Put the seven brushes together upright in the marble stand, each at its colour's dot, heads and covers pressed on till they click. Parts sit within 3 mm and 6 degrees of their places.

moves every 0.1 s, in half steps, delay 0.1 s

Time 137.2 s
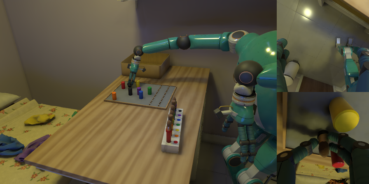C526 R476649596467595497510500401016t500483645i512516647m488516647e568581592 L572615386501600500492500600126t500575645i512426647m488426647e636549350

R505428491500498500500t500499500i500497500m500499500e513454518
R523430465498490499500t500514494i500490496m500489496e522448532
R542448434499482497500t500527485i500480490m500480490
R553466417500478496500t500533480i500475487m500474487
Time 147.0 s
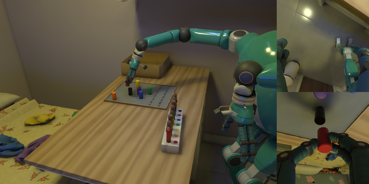C526 R478629554460591494512499401015t500484644i512517646m488516646e568568591 L572615386501600500492500600126t500575645i512426647m488426647e636549350

R538484398499482497500e486488479
R538486398497482496500e485492476
R536482397497482496500e484490471
R538484398499482497500
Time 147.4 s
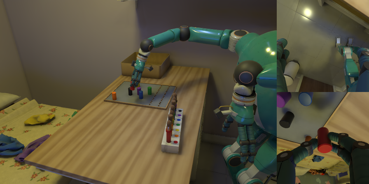C526 R486626534462592489523498403015t500484644i512517646m488516646e566566588 L572615386501600500492500600126t500575645i512426647m488426647e636549350

R537484400499484497500
R537484400497484496500
R538484398496482498500
R538484398498482499500e478490448
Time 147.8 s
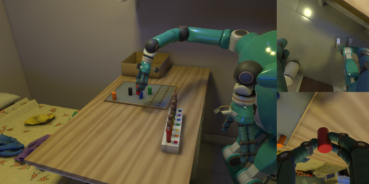C526 R495622512466593484535496406015t500484644i512517646m488516646e561566579 L572615386501600500492500600126t500575645i512426647m488426647e636549350

R536484397499484497500e479488441
R537484400499484497500e480492440
R538484398497482496500e482496436
R537484400497482496500e485494433
